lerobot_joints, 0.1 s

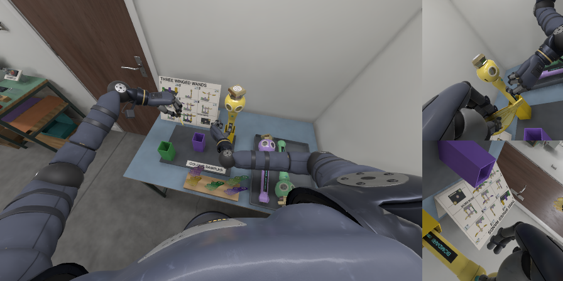R joints 26 40 -72 110 -43 -73 1, 533 -209 261, 71 -70 -11, 68 71 -18, 42, tips 15 18 125, 24 75 126, 6 76 126, -10 40 66, -21 39 59. L joints 55 21 -49 71 100 -69 -60, 580 4 348, -1 -36 -93, 0 93 -36, 0, tips 16 -42 124, 21 -52 126, 4 -50 123, -12 -47 122, -28 -50 109. Torso joints 873. Base. Head -16 57. Camera 117 -19 811, 52 -15 -84, -28 -96 0
{"right_j1.pos": 26.5, "right_j2.pos": 39.6, "right_j3.pos": -71.9, "right_j4.pos": 109.9, "right_j5.pos": -43.2, "right_j6.pos": -72.6, "right_j7.pos": 0.8, "right_grip.pos": 44, "right_thumb_x.pos": 15.1, "right_thumb_y.pos": 18.3, "right_thumb_z.pos": 124.6, "right_index_x.pos": 23.5, "right_index_y.pos": 75.4, "right_index_z.pos": 125.8, "right_middle_x.pos": 6.5, "right_middle_y.pos": 75.6, "right_middle_z.pos": 125.7, "right_ring_x.pos": -10.2, "right_ring_y.pos": 40.4, "right_ring_z.pos": 66.3, "right_little_x.pos": -21.2, "right_little_y.pos": 39.4, "right_little_z.pos": 59.4, "left_j1.pos": 55.1, "left_j2.pos": 21.2, "left_j3.pos": -48.8, "left_j4.pos": 71.3, "left_j5.pos": 99.6, "left_j6.pos": -69.0, "left_j7.pos": -60.4, "left_grip.pos": 0, "left_thumb_x.pos": 15.8, "left_thumb_y.pos": -41.6, "left_thumb_z.pos": 123.7, "left_index_x.pos": 21.4, "left_index_y.pos": -52.4, "left_index_z.pos": 125.5, "left_middle_x.pos": 3.8, "left_middle_y.pos": -50.4, "left_middle_z.pos": 123.3, "left_ring_x.pos": -11.6, "left_ring_y.pos": -47.0, "left_ring_z.pos": 121.7, "left_little_x.pos": -28.1, "left_little_y.pos": -49.8, "left_little_z.pos": 109.1, "t1.pos": 872.6, "forward.pos": 0.0, "left.pos": 0.0, "turn_left.pos": 0.0, "pan.pos": -16.0, "tilt.pos": 57.0}

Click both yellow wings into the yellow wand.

{"right_j1.pos": 30.8, "right_j2.pos": 36.1, "right_j3.pos": -71.1, "right_j4.pos": 116.6, "right_j5.pos": -24.8, "right_j6.pos": -81.7, "right_j7.pos": -15.3, "right_grip.pos": 40, "right_thumb_x.pos": 15.0, "right_thumb_y.pos": 18.7, "right_thumb_z.pos": 124.5, "right_index_x.pos": 23.5, "right_index_y.pos": 72.3, "right_index_z.pos": 125.8, "right_middle_x.pos": 6.1, "right_middle_y.pos": 72.2, "right_middle_z.pos": 125.8, "right_ring_x.pos": -10.3, "right_ring_y.pos": 40.4, "right_ring_z.pos": 66.4, "right_little_x.pos": -21.6, "right_little_y.pos": 39.4, "right_little_z.pos": 59.5, "left_j1.pos": 62.3, "left_j2.pos": 11.4, "left_j3.pos": -50.1, "left_j4.pos": 53.2, "left_j5.pos": 101.6, "left_j6.pos": -72.7, "left_j7.pos": -55.5, "left_grip.pos": 0, "left_thumb_x.pos": 17.0, "left_thumb_y.pos": -71.3, "left_thumb_z.pos": 108.4, "left_index_x.pos": 18.5, "left_index_y.pos": -27.8, "left_index_z.pos": 111.8, "left_middle_x.pos": 4.9, "left_middle_y.pos": -45.0, "left_middle_z.pos": 120.6, "left_ring_x.pos": -10.7, "left_ring_y.pos": -41.4, "left_ring_z.pos": 118.8, "left_little_x.pos": -27.8, "left_little_y.pos": -50.5, "left_little_z.pos": 109.1, "t1.pos": 873.0, "forward.pos": -0.1, "left.pos": 0.0, "turn_left.pos": 0.0, "pan.pos": -16.0, "tilt.pos": 57.0}
